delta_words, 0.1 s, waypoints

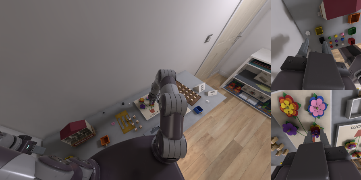R 165 798 518, 0 100 -1, 86 1 52, 29. L -501 574 79, 0 100 0, 100 0 2, 48. Base. Head -17 50. Camera 866, 0 76 64, 100 0 0

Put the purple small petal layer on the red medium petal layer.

R down 11 ccw 1 close 2 L right 0 tipaway 0 B500500500 E501500
